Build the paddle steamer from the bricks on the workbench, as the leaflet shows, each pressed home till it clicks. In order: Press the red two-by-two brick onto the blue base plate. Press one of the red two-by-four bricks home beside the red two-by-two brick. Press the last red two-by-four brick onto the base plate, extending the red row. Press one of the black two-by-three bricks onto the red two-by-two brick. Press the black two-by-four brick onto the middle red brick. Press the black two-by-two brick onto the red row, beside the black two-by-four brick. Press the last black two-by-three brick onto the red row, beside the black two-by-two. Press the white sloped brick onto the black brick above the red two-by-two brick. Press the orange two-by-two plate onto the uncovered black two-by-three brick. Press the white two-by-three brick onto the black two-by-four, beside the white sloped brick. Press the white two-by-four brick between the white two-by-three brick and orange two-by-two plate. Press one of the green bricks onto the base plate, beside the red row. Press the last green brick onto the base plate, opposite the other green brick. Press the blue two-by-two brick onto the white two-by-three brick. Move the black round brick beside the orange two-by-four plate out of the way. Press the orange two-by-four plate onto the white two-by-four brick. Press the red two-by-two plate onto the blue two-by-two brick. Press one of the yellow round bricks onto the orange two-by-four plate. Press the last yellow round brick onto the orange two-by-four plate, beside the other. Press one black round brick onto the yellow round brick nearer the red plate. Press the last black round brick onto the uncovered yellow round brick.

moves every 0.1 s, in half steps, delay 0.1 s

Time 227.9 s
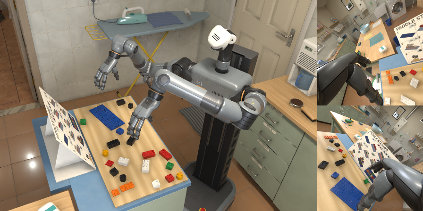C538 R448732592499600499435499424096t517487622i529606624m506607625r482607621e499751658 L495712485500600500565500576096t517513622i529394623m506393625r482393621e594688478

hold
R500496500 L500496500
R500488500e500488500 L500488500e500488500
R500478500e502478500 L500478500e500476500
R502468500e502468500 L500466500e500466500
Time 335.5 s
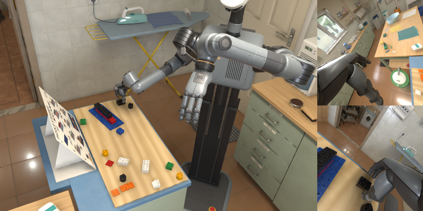C538 R459782627500600500451500587052t517512623i527581625m506581625r487540566e551720647 L538663455500600500534500594096t517513622i529394623m506393625r482393621e633638483

hold
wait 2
R498508502e495494505 L500500500
R497518505e490492508
R495528507e489496507
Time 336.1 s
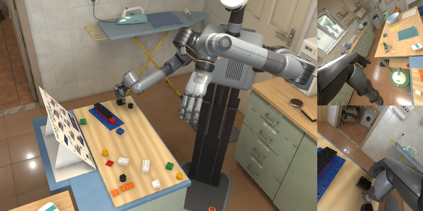C538 R459783627500600500450500587052t517512623i527581625m506581625r487540566e550720648 L538663455500600500534500594096t517513622i529394623m506393625r482393621e633638483

R495532507
R497526503500498502500
R500516500
R500508500500500500500
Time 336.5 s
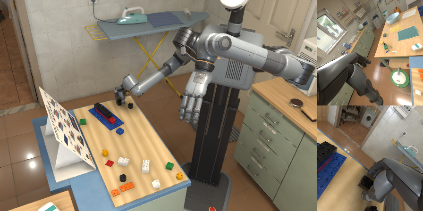C538 R457789628499600500450500587052t517512623i527581625m506581625r487540566e549720648 L538663456500600500534500594096t517513622i529394623m506393625r482393621e633638483

hold
hold
hold
Rt500505500i500495500m500495500
hold
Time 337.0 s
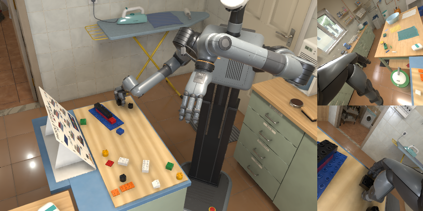C538 R457790628499600500450500587052t517512623i527581625m506581625r487540566e548720648 L538663455500600500534500594096t517513622i529394623m506393625r482393621e633638483

Rt500505500i500495500m500495500
Rt500504500i500495500m500495500
Rt500504500i500495500m500495500
Rt500504500i500495500m500495500
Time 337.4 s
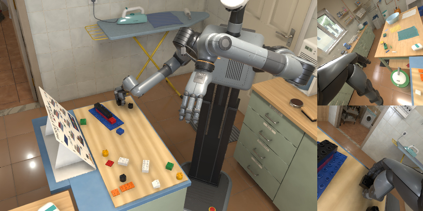C538 R457790628499600500450500587039t517518623i526574625m506574625r487540566e548720648 L538663455500600500534500594096t517513622i529394623m506393625r482393621e633638483

Rt500504500i500495500m500495500
Rt500504500i500495500m500495500
Rt500504500i500495500m500495500
Rt500499500i500495500m500497500
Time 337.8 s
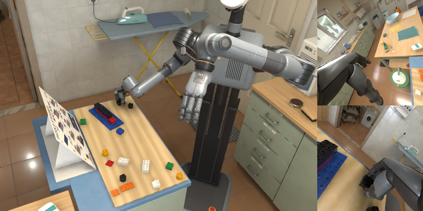C538 R457790628499600500450500587030t517522624i525568625m506568625r487540566e549720648 L538663455500600500534500594096t517513622i529394623m506393625r482393621e633638483

Rt501511498i500495499m500495498r500500499
Rt502523494i499490497m500490496r500500497
Rt503534489i499486495m500486494
Rt503532489m500486494r500500497
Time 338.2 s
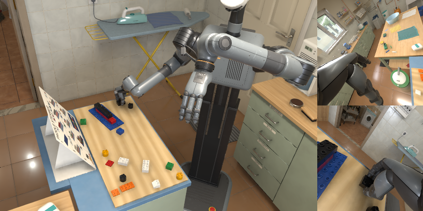C538 R457790628499600500450500587027t517523623i525566625m506566625r487540565e549720648 L538663455500600500534500594096t517513622i529394623m506393625r482393621e633638483

Rt503532489i499483495m500484494r500500497
R502494500t504532489r500500497
R502486500r500500497
R500472498500496500500
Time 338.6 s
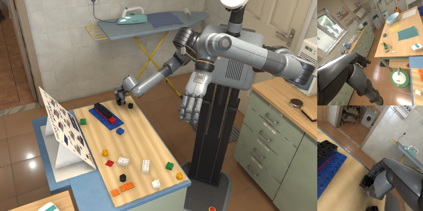C538 R458789628499600500450500587026t516524623i525566625m506566625r487540561e549720648 L538663455500600500534500594096t517513622i529394623m506393625r482393621e633638483

R498456492500490500500m500484493r500501497
R498444482500480500500
R496440472500470500500e500468529
R495448468498466500500r500501499e496466530
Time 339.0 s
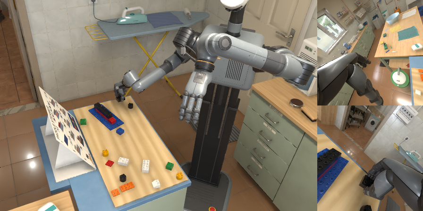C538 R457779625499600500441500581026t516524623i525566625m506566625r487541558e550717650 L538663455500600500534500594096t517513622i529394623m506393625r482393621e632638483

R496466464498464500500e500474520
R496484464498462500500e511494502
R494494462500460500500e513504495
R494498462500462500500e516510490
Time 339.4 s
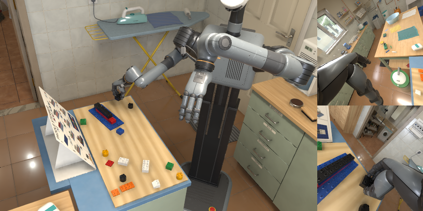C538 R456773618499600499421500561026t516524623i525566625m506566625r487542557e550712654 L538663456500600500534500594096t517513622i529394623m506393625r482393621e633638483

R496500464498462500500e509502496
R496500464498462500500e506500501
R496500464498462500500e505504497
R496500464498462500500e500498502
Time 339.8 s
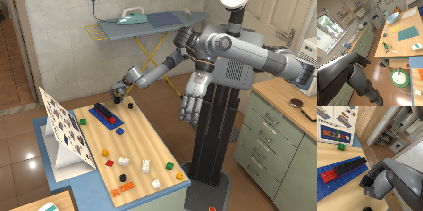C538 R455773609500600499407500536026t516524623i525566625m506566625r487542557e552713653 L538663455500600500534500594096t517513622i529394623m506393625r482393621e633638483

R497500466498462500500e488484513
R497500466500462500500e488488511
R495500466500462500500e492500502
R494500464498462500500e487496505
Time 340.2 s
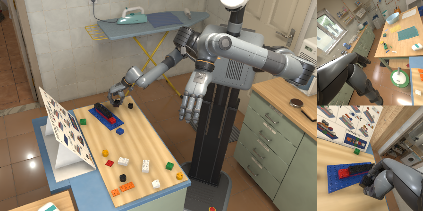C538 R454773602500600499400500508026t516524623i525566625m506566625r487542557e551712655 L538663455500600500534500594096t517513622i529394623m506393625r482393621e633638483

R496498464498464500500
R496500464500464500500
R497500466500462498500
R497500466498462498500
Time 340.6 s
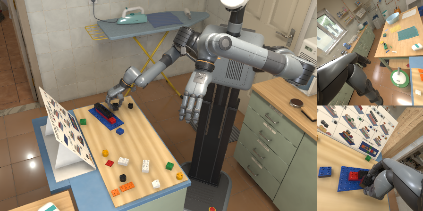C538 R453773594501600499402500480026t516524623i525566625m506566625r487542557e546710657 L538663455500600500534500594096t517513622i529394623m506393625r482393621e633638483

R496500464498462500500
R494500464498462500500t505532488r500501499
R497500466500462498500
R497502468500464500500
